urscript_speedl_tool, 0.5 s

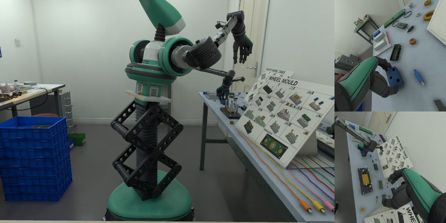R 372 39 1173, 0 100 0, 70 0 72, 55, tips 15 12 125, 23 81 125, 7 82 126, -10 40 66, -21 39 59. L 419 341 1578, 1 100 0, 15 0 -99, 52, tips 15 -14 125, 23 -81 126, 6 -81 125, -10 -40 60, -21 -40 54. Base. Camera 1164, 0 26 97, 100 -2 0

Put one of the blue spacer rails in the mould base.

speedl(in_tool([0.000, 0.000, 0.000, 0.00, 0.00, 0.00]), a=5) # right
rq_move(110) # right
set_thumb([0.000, 0.000, 0.000]) # right
set_index([0.000, 0.000, 0.000]) # right
set_middle([0.000, 0.000, 0.000]) # right
set_ring([0.000, 0.000, 0.000]) # right
set_little([0.000, 0.000, 0.000]) # right
speedl(in_tool([-0.007, 0.028, -0.095, -0.01, 0.00, 0.25]), a=5) # left
rq_move(156) # left
set_thumb([-0.001, -0.003, -0.002]) # left
set_index([0.000, 0.000, 0.000]) # left
set_middle([0.000, 0.000, 0.000]) # left
set_ring([0.000, -0.002, -0.005]) # left
set_little([-0.001, -0.002, -0.002]) # left
set_base([0.000, 0.000, 0.000])
